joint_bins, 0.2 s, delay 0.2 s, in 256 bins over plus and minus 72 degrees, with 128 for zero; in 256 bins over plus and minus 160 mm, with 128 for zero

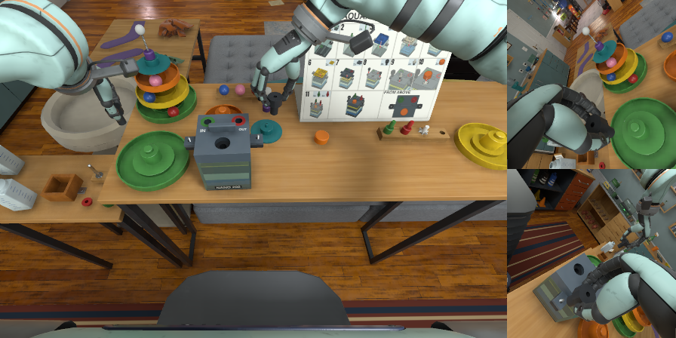R joints 85 48 -62 91 143 -86 -20, 441 -39 253, -1 0 -100, -24 97 0, 22, tips 12 21 104, 19 56 105, 5 55 106. L joints 90 83 -79 131 99 -104 131, 427 271 235, 0 0 -100, -88 -47 0, 23, tips 13 -22 105, 20 -57 105, 5 -57 105. Torso joints 354. Base. Head 0 54. Camera 82 1 547, 55 0 -83, 0 -100 0

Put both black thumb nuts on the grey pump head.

127 119 128 117 135 114 114 21 128 128 128 128 128 128 128 128 128 128 128 128 128 128 128 128 24 128 128 128 128 128 128 128 128 128 128 128 128 128 128 128
